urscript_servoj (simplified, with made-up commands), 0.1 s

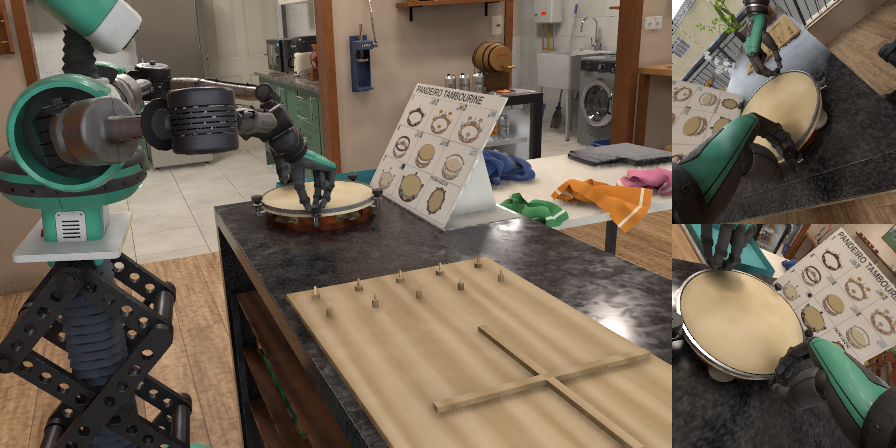R joints 105 47 -105 120 63 -50 47, 464 -36 67, 4 2 -100, 79 61 4, 16, tips 17 31 124, 24 61 125, 7 64 125, -10 43 56, -22 42 51. L joints 116 76 -118 109 123 -54 -53, 440 240 66, 1 -3 -100, -29 96 -3, 15, tips 20 -31 124, 28 -64 127, 7 -60 126, -10 -43 56, -22 -42 51. Torso joints 283. Base. Camera 258 -1365 444, 18 94 -30, 98 -20 -6
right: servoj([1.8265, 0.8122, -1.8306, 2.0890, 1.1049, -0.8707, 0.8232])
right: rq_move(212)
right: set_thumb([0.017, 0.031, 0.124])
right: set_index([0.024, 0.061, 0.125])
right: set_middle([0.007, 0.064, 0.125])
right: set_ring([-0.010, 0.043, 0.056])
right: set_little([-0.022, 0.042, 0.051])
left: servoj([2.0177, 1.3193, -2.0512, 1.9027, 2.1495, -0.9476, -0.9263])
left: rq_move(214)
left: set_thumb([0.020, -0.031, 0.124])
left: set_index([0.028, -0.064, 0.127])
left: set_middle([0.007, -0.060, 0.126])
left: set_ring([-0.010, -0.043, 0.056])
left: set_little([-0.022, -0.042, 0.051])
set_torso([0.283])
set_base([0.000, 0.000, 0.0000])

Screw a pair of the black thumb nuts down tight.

right: servoj([1.8275, 0.8149, -1.8301, 2.0912, 1.1048, -0.8712, 0.8233])
right: rq_move(208)
right: set_thumb([0.017, 0.030, 0.124])
right: set_index([0.024, 0.063, 0.125])
right: set_middle([0.008, 0.065, 0.125])
left: servoj([2.0186, 1.3188, -2.0498, 1.9016, 2.1520, -0.9541, -0.9311])
left: rq_move(208)
left: set_thumb([0.019, -0.029, 0.124])
left: set_index([0.028, -0.065, 0.127])
left: set_middle([0.007, -0.062, 0.125])
set_base([0.000, 0.000, -0.0001])
